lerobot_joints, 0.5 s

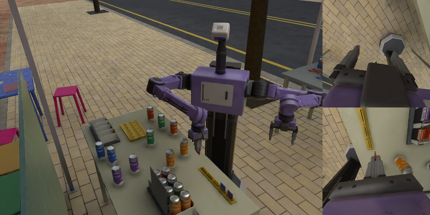R joints 107 19 74 92 78 94 -9, 490 -11 170, 1 1 -100, 77 -64 0, 3. L joints 122 98 75 129 -33 -134 82, 351 390 230, 0 0 -100, 0 -100 0, 94. Torso joints 742. Base. Camera 1557 291 1057, -79 -37 -49, -40 92 -6
{"right_j1.pos": 107.2, "right_j2.pos": 18.5, "right_j3.pos": 73.5, "right_j4.pos": 91.6, "right_j5.pos": 77.7, "right_j6.pos": 93.7, "right_j7.pos": -8.9, "right_grip.pos": 3, "left_j1.pos": 122.4, "left_j2.pos": 98.0, "left_j3.pos": 74.6, "left_j4.pos": 128.9, "left_j5.pos": -33.2, "left_j6.pos": -133.9, "left_j7.pos": 82.2, "left_grip.pos": 100, "t1.pos": 742.1, "forward.pos": 0.0, "left.pos": 0.0, "turn_left.pos": 0.0}

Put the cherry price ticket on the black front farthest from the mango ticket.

{"right_j1.pos": 116.2, "right_j2.pos": 52.1, "right_j3.pos": 66.0, "right_j4.pos": 117.9, "right_j5.pos": 73.7, "right_j6.pos": 96.0, "right_j7.pos": -17.6, "right_grip.pos": 0, "left_j1.pos": 122.4, "left_j2.pos": 98.0, "left_j3.pos": 74.6, "left_j4.pos": 129.0, "left_j5.pos": -33.2, "left_j6.pos": -133.9, "left_j7.pos": 82.4, "left_grip.pos": 100, "t1.pos": 742.1, "forward.pos": 0.0, "left.pos": 0.0, "turn_left.pos": 0.0}
